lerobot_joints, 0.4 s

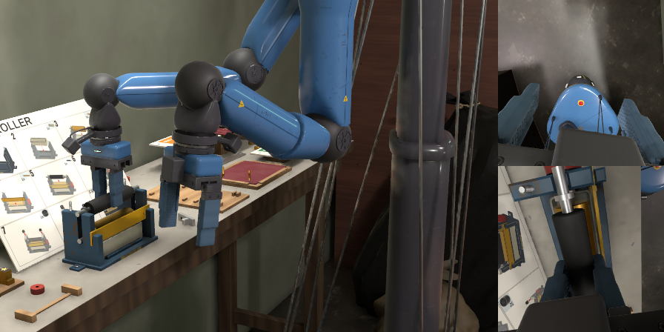R joints -35 30 64 0 -94 146, 516 87 115, 0 0 -100, -93 37 0, 29. L joints 52 -8 128 1 -112 -6, 277 457 196, 10 10 -99, 71 -70 0, 94. Torso joints 828. Camera 38 1598 624, 12 -96 -27, -99 -12 0
{"right_j1.pos": -34.7, "right_j2.pos": 29.8, "right_j3.pos": 63.7, "right_j4.pos": 0.1, "right_j5.pos": -93.7, "right_j6.pos": 146.2, "right_grip.pos": 31, "left_j1.pos": 51.6, "left_j2.pos": -7.7, "left_j3.pos": 128.1, "left_j4.pos": 1.2, "left_j5.pos": -112.5, "left_j6.pos": -5.9, "left_grip.pos": 100, "t1.pos": 828.4}

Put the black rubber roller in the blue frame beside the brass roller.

{"right_j1.pos": -34.8, "right_j2.pos": 29.9, "right_j3.pos": 60.4, "right_j4.pos": 0.0, "right_j5.pos": -90.4, "right_j6.pos": 146.2, "right_grip.pos": 0, "left_j1.pos": 51.6, "left_j2.pos": -7.7, "left_j3.pos": 128.1, "left_j4.pos": 1.2, "left_j5.pos": -112.5, "left_j6.pos": -5.9, "left_grip.pos": 100, "t1.pos": 828.4}
